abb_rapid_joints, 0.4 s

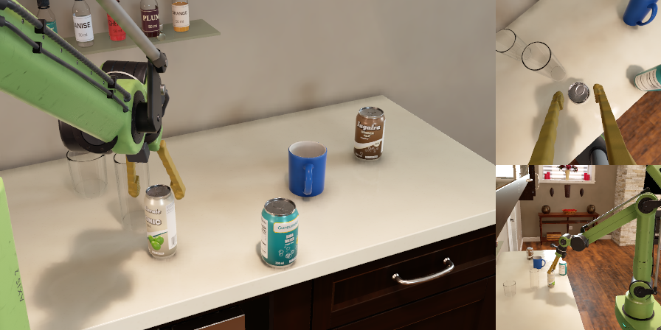R joints 31 3 125 1 65 -1, 570 -315 141, 36 -21 -91, -51 -86 0, 63. Torso joints 238. Camera -424 -46 747, 80 -36 -48, -41 -91 -1
MoveAbsJ [31.4,2.8,125.0,1.1,64.7,-1.2], vmax, fine, tool0;
g_MoveTo 62.6;
Set_torso [238.2];

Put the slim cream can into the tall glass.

MoveAbsJ [31.5,2.9,125.0,1.0,64.7,-1.2], vmax, fine, tool0;
g_MoveTo 32.6;
